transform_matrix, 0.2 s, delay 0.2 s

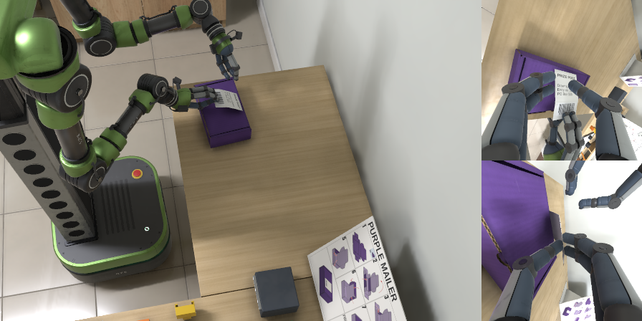R 484 7 909, 95 3 -31, 31 1 95, 0, tips 0 -5 145, 12 8 146, -12 9 146. L 567 77 925, 20 -49 -85, 32 -78 53, 20, tips 0 19 145, 12 -18 147, -12 -18 146. Base. Camera 285 -1038 2434, 13 46 -88, 97 -24 2
right matrix: -0.036 0.311 0.950 0.484 0.999 0.009 0.035 0.007 0.002 0.950 -0.311 0.909; gripper: 0.000; thumb: 0.000 -0.005 0.145; index: 0.012 0.008 0.146; middle: -0.012 0.009 0.146
left matrix: 0.925 0.321 0.202 0.567 0.380 -0.784 -0.491 0.077 0.000 0.531 -0.847 0.925; gripper: 0.020; thumb: 0.000 0.019 0.145; index: 0.012 -0.018 0.147; middle: -0.012 -0.018 0.146
base: 0.000 0.000 0.000

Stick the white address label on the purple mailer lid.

right matrix: -0.036 0.446 0.894 0.468 0.999 0.014 0.033 0.006 0.003 0.895 -0.447 0.879; thumb: 0.000 0.000 0.143; index: 0.012 0.002 0.143; middle: -0.012 0.003 0.143
left matrix: 0.925 0.322 0.203 0.563 0.381 -0.783 -0.491 0.066 0.000 0.531 -0.847 0.911; thumb: 0.000 0.018 0.146; middle: -0.012 -0.019 0.147
